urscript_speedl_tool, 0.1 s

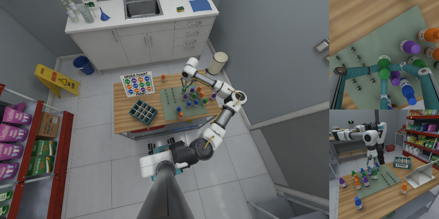R 187 896 578, 0 100 0, 66 0 -75, 20, tips 0 -16 198, 15 8 199, -15 8 199. Base. Camera 1854, 0 93 37, 100 0 0

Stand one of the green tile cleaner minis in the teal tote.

speedl(in_tool([-0.205, -0.085, -0.096, -0.05, 0.01, -0.12]), a=5)
rq_move(248)
set_thumb([0.000, 0.000, 0.000])
set_index([0.000, 0.000, 0.000])
set_middle([0.000, 0.000, 0.000])
set_base([0.000, 0.000, 0.00])
